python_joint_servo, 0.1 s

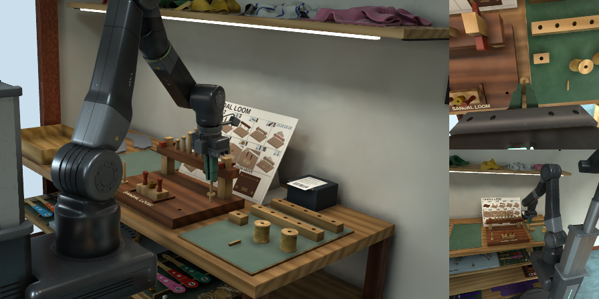R joints -16 28 105 -3 42 18, 472 43 142, 9 -1 -100, 0 -100 1, 7. Torso joints 480. Base. Camera -524 -1056 626, 66 70 -26, 73 -68 5
arm.servo_j([-0.279, 0.486, 1.835, -0.050, 0.736, 0.314])
arm.gripper.move(0.007)
torso.move(0.480)
base.move(0.000, 0.000, 0.000)

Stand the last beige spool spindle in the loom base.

arm.servo_j([-0.403, 0.454, 1.918, -0.054, 0.688, 0.444])
arm.gripper.move(0.000)
